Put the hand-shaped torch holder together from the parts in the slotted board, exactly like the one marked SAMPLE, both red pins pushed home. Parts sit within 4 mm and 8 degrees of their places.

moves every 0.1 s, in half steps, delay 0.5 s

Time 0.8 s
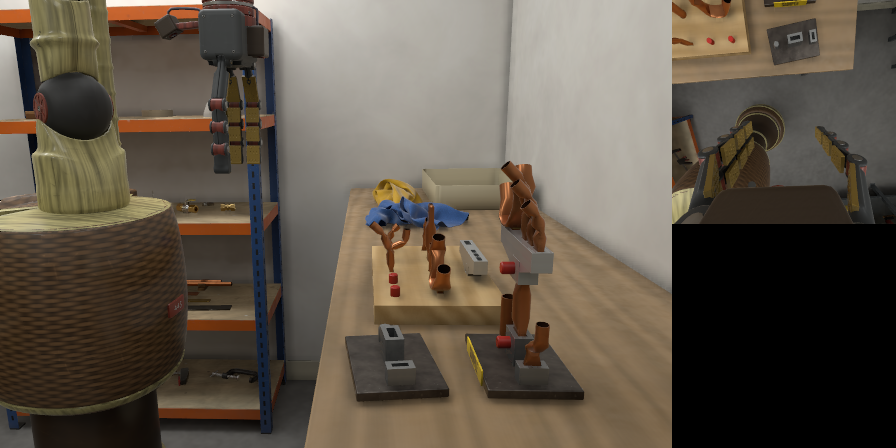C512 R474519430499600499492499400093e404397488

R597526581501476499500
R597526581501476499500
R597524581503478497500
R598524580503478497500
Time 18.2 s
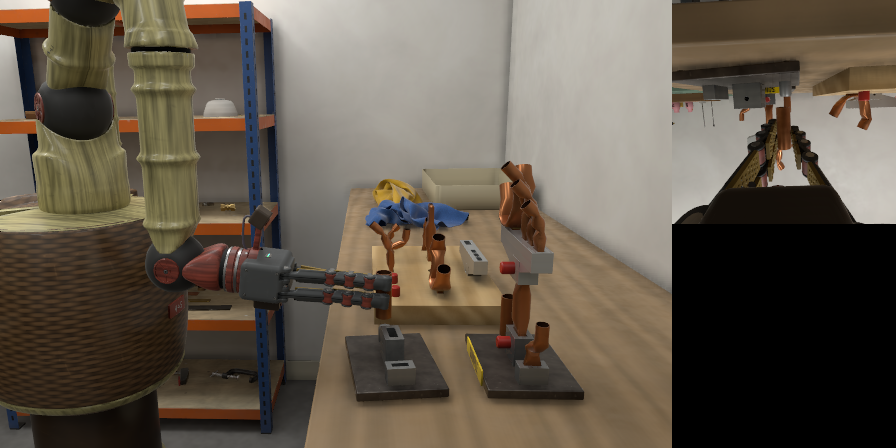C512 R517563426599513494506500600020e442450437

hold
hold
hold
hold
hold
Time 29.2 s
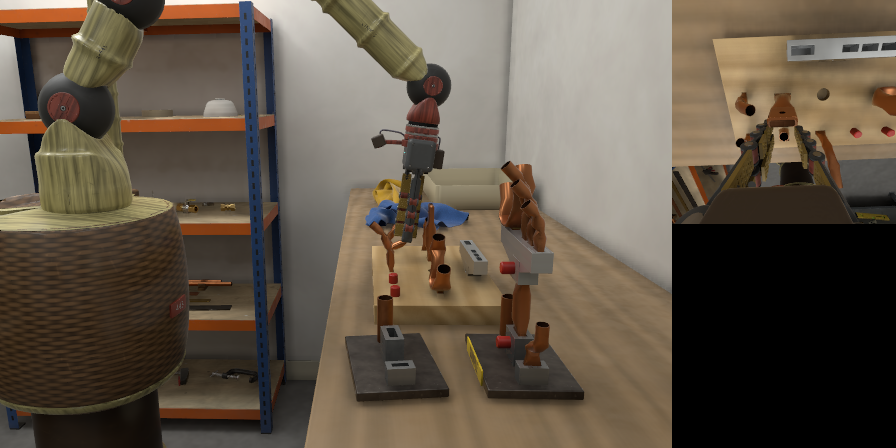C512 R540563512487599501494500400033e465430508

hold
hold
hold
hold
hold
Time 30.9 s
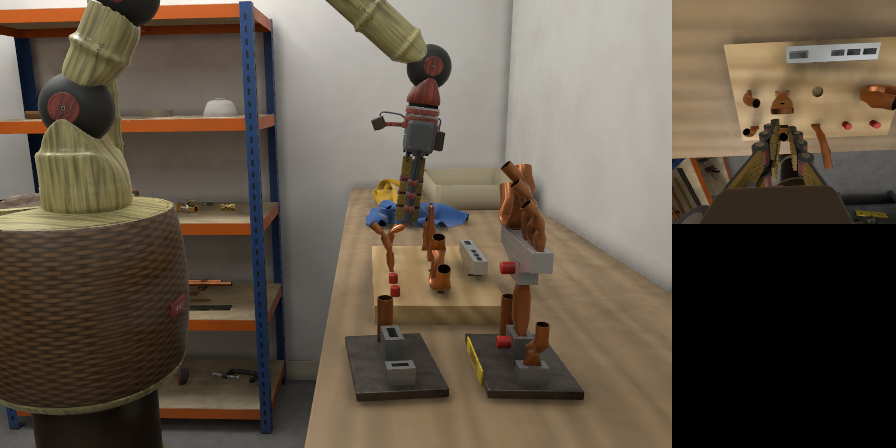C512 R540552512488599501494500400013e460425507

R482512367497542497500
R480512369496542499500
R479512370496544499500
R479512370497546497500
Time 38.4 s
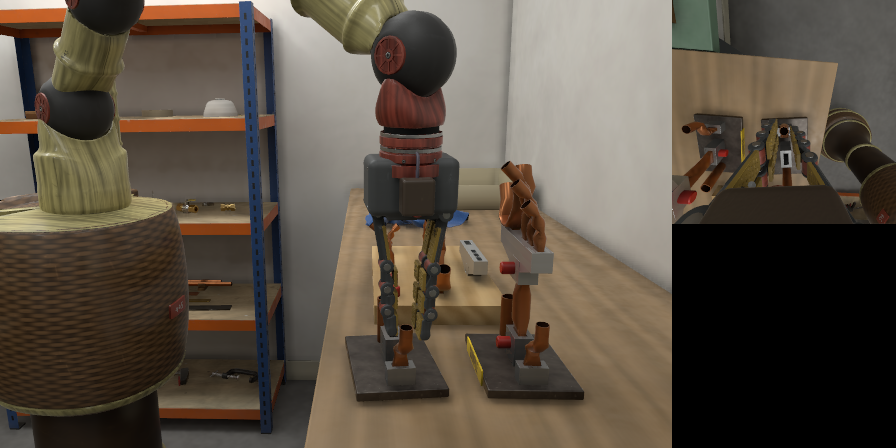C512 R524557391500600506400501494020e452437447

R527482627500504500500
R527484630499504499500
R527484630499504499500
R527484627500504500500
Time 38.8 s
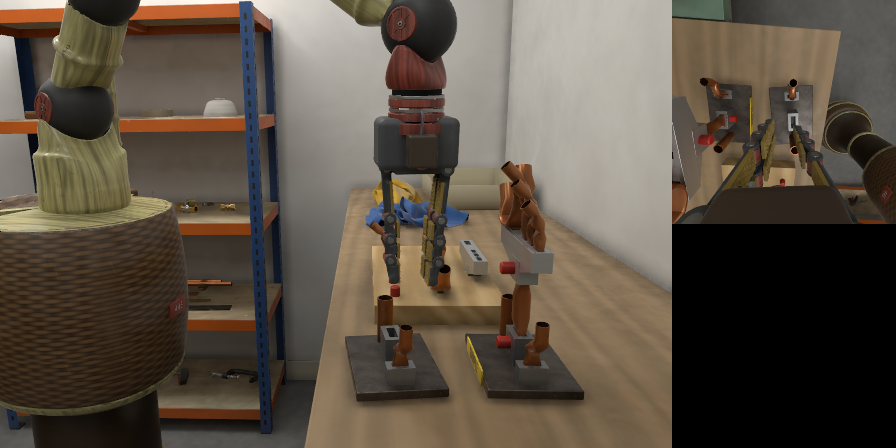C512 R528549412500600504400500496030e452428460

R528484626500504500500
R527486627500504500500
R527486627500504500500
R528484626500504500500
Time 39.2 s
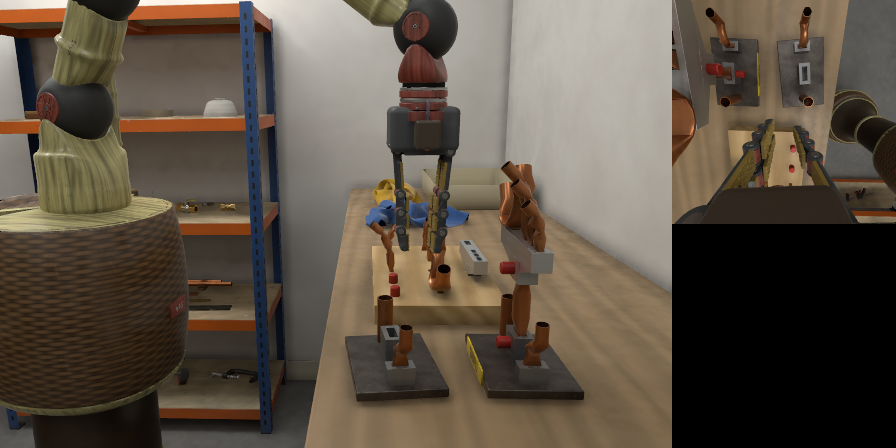C512 R535547439500600503400500499030e452423474

R528484626500504500500
R527484624501504499500
R524488613501504499500
R521494599
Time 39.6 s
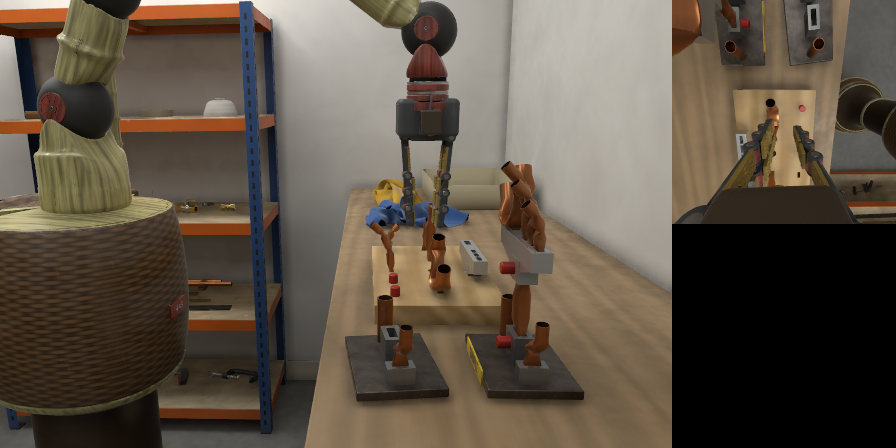C512 R541544467500600501400500502030e453420487

R516504572501502499500
R509510545
R502506518
hold
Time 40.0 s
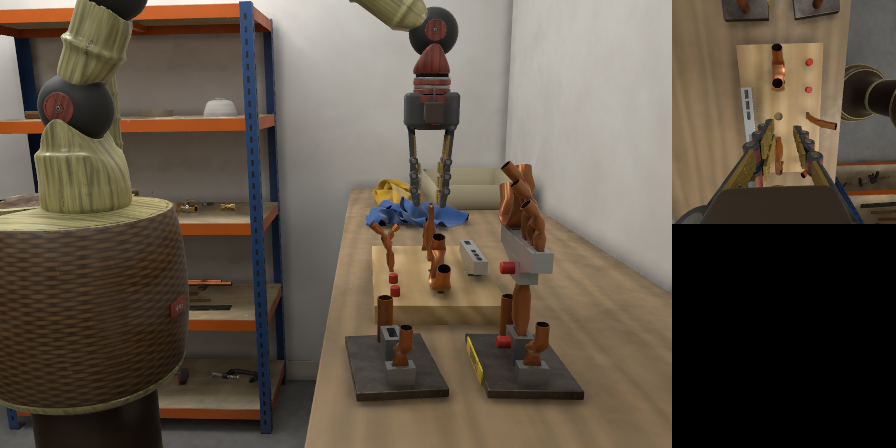C512 R547542494500600500400500505030e455420500

R497496497
hold
R499496499500500500500
hold
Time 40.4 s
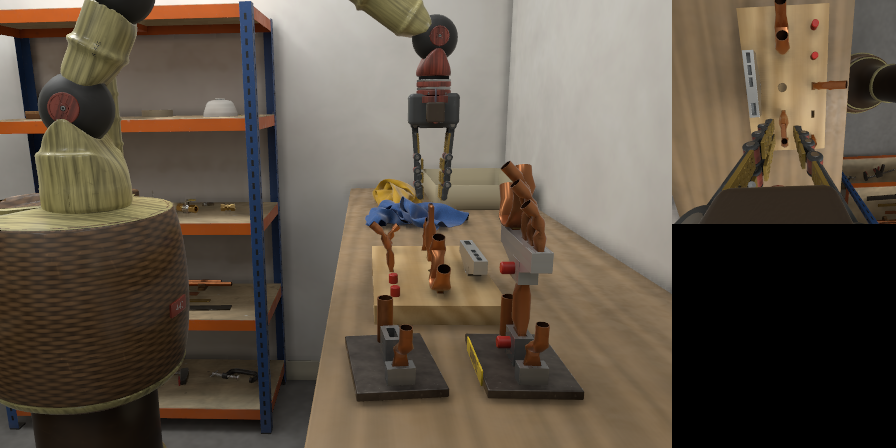C512 R551542511500600500400500506030e458422507

R497502497
R496510499
R496520499
R497530497
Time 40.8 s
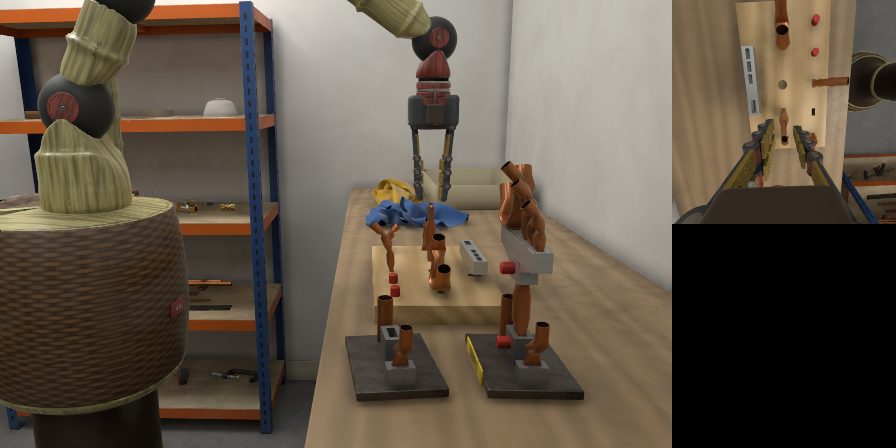C512 R551543512501600500400501506030e458422507

R497532497
R497524497
R497514497
hold
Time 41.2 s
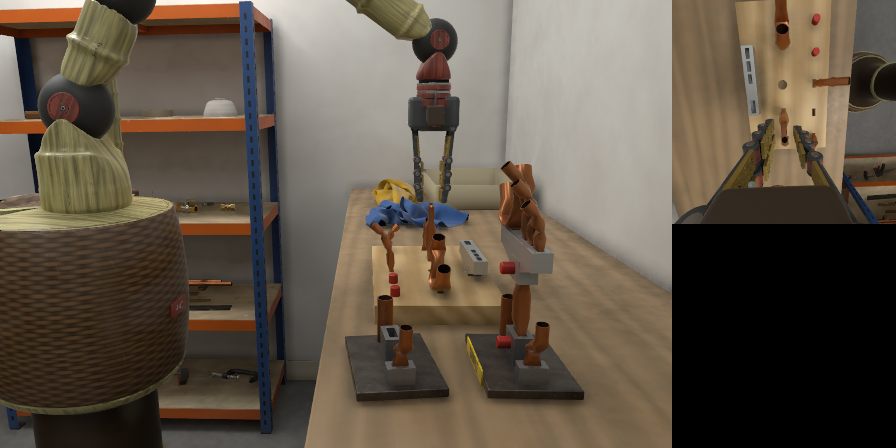C512 R551544512500600500400500506030e459423507

hold
hold
hold
hold
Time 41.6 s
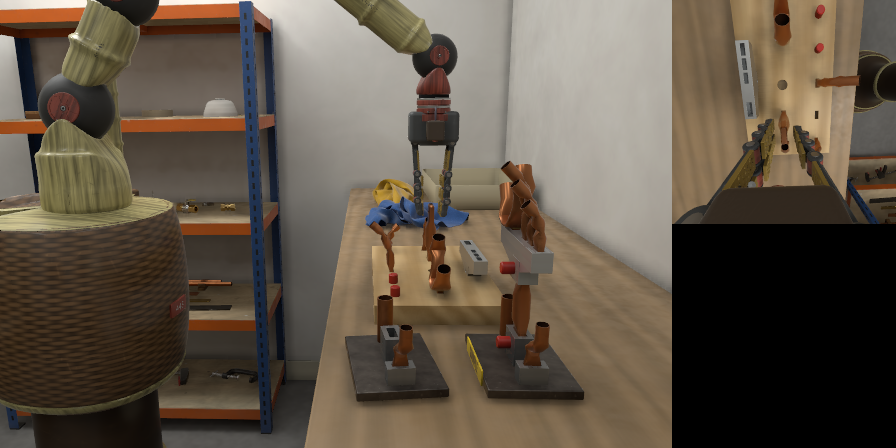C512 R551551512500600500400500506030e461426507

R496496496
hold
R496496496
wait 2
R499496499500500500470
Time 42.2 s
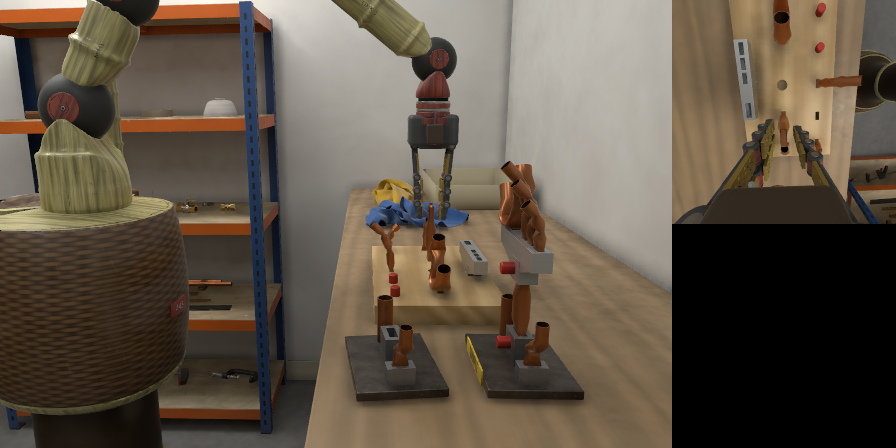C512 R551552512500600500400500506030e462426507

hold
hold
hold
hold
hold
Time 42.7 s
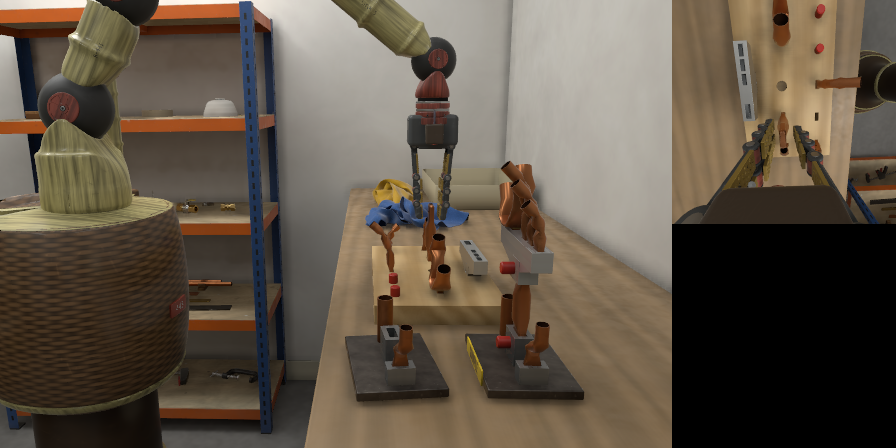C512 R551552511501600500400501506030e461426507

hold
hold
hold
hold
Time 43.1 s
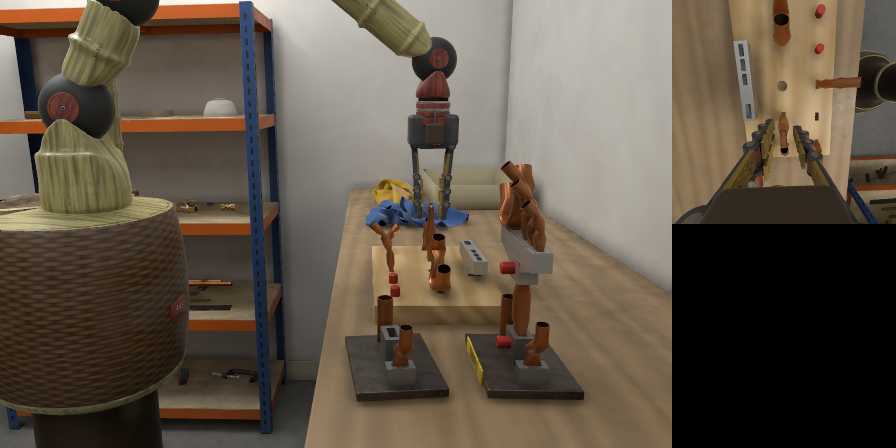C512 R551552511500600500400500506028e461426507

hold
hold
R497482497
R497464497
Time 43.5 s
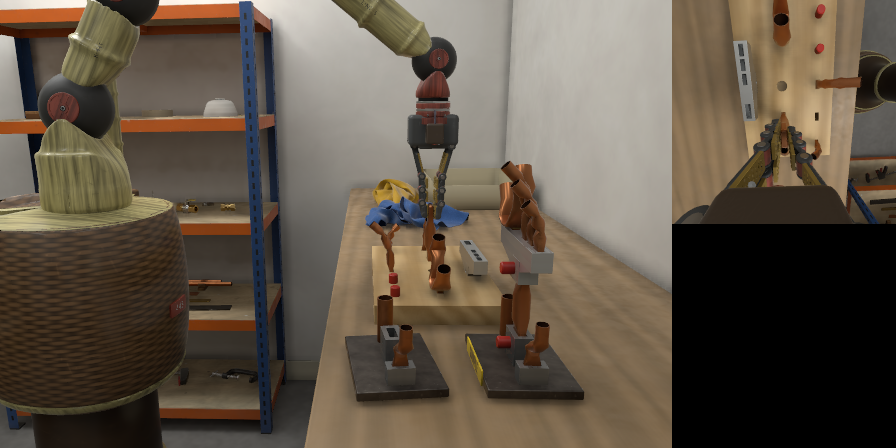C512 R551552511500600500400500506010e461426507

R496440499
R496424499
R499400493
R496388482500498500500
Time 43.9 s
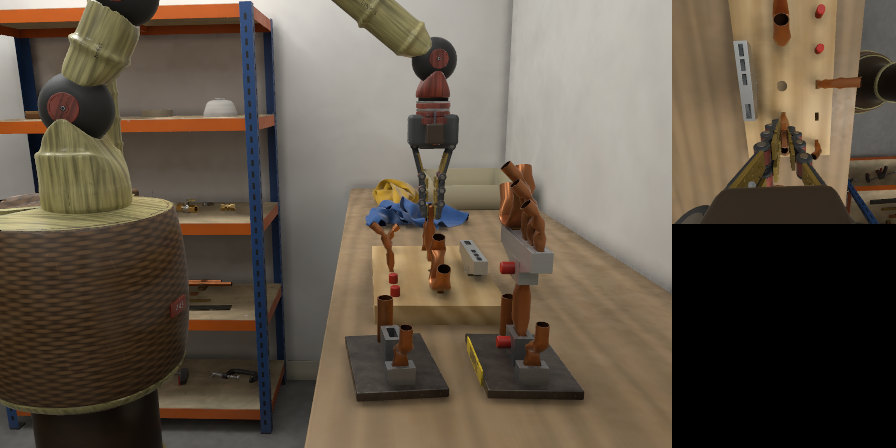C512 R551552511500600500400500506009e461426507

R485396449500496500500
R472422414
R464460389501496501500
R463490377
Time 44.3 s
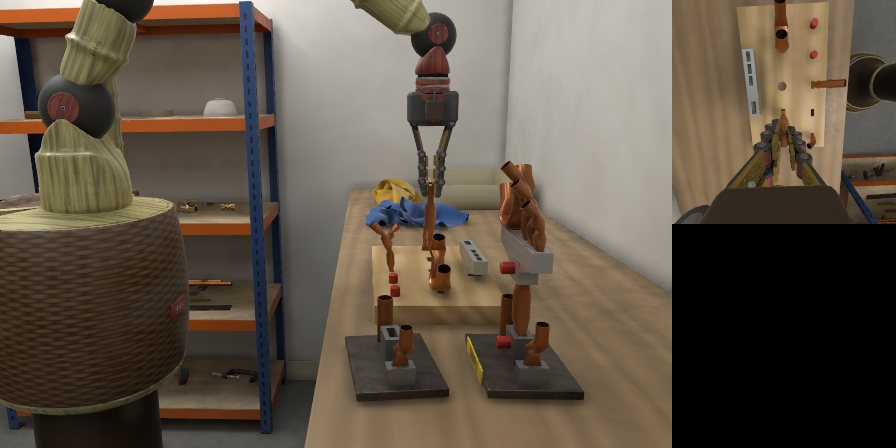C512 R550539511501600500400501506009e457421507

R462508376499496501500
R463508377497496500500
R462508376497496500500
R461508375499496501500
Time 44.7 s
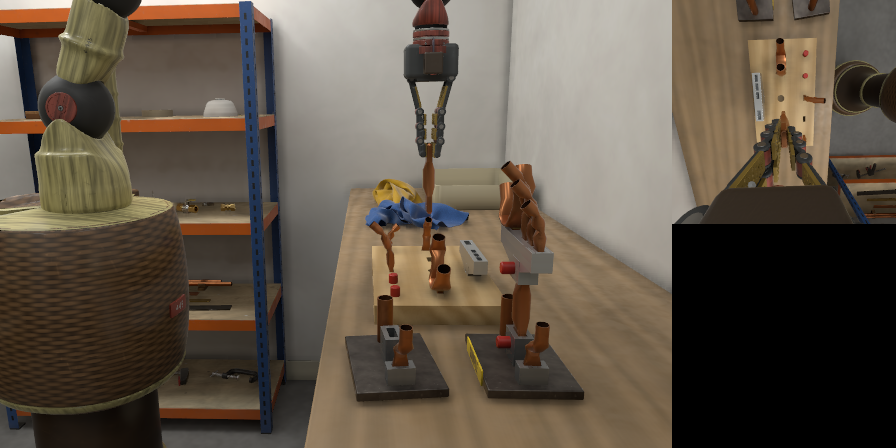C512 R547520498501600500400501504009e449413503

R461506375499496501500
R461508375497496500500
R461508375497496500500
R462508376497494500500
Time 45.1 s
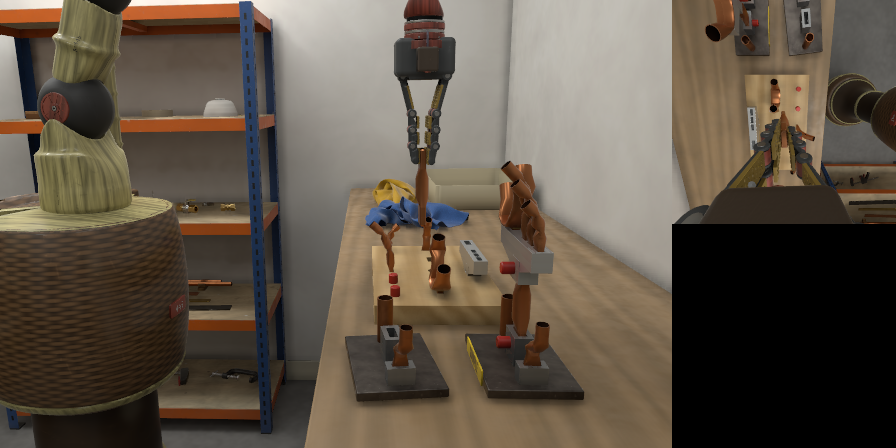C512 R539522472501600501400501501009e444411493

R463512377
R464522383499496501500
R469540403
R477556430497498500500
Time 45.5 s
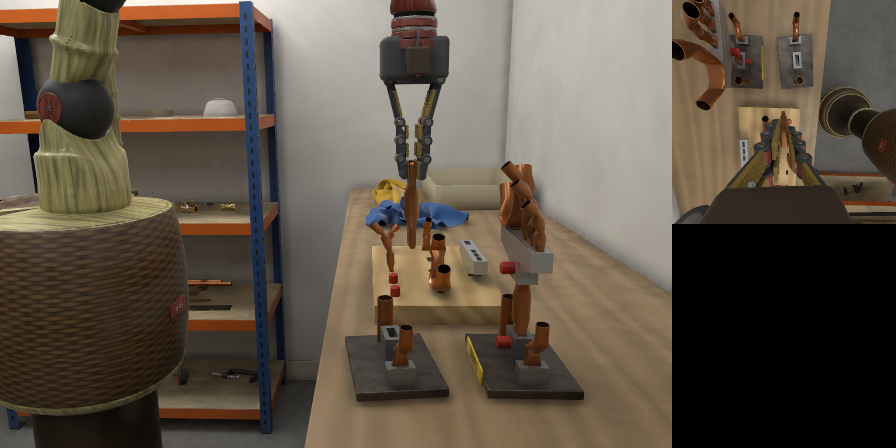C512 R531524445501600501400501498009e442412482

R487556462
R494542489
R497522503
hold
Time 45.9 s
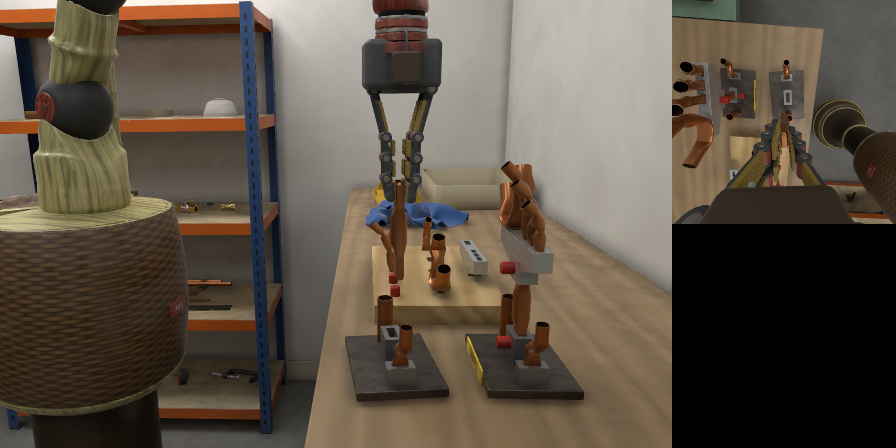C512 R524528419500600501400500495009e442415470

hold
R499496501
hold
hold
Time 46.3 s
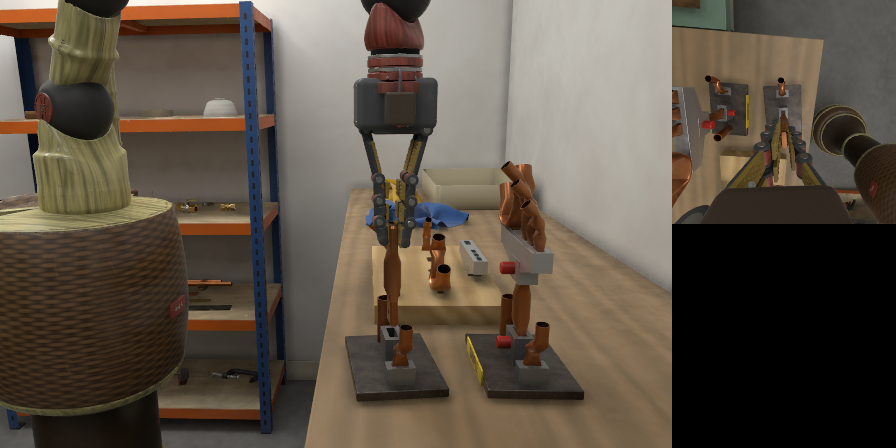C512 R522539411500600500400500494009e444421464

R500496506
hold
hold
R499496504
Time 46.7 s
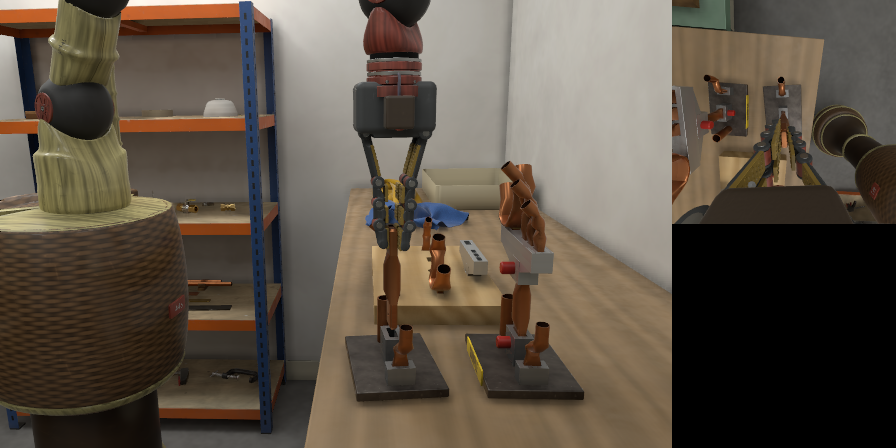C512 R522540411500600499400500494009e444421464

hold
hold
hold
hold
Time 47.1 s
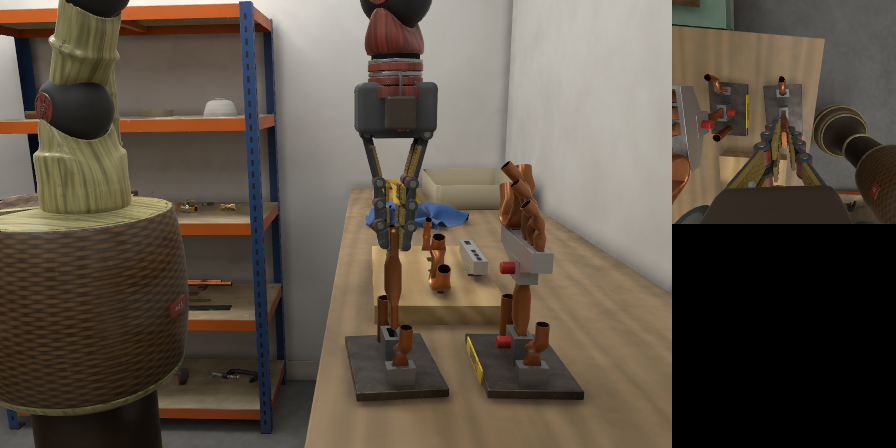C512 R522540412500600499400500494009e445421464

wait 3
R497498503
R497502503
R497504503
R497504503
R497502503
R497502503
R497502503
R499504501
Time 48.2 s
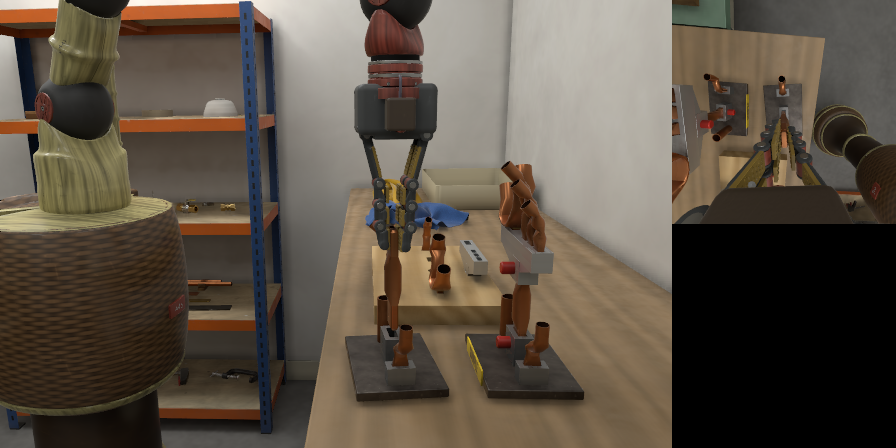C512 R522540412500600499400500494009e445421464

R499504501
R499504501
R497506503
R497508503
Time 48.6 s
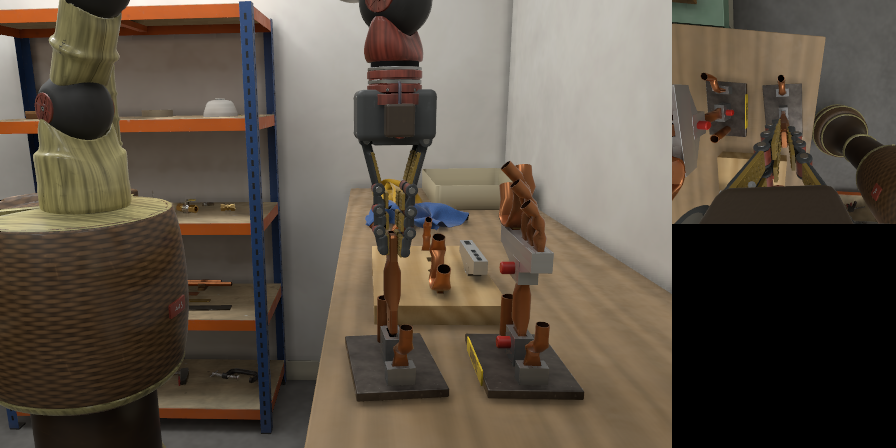C512 R522542412500600499400500494009e445422464

R497508503
R497506503
R499506504
R499508504
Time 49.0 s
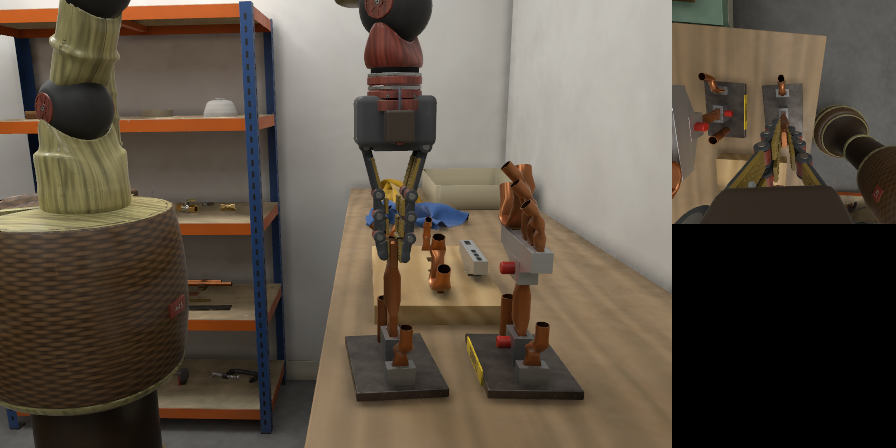C512 R522544412500600499400500494009e446422463

R499508501
R499506501
R499506501
R497504503
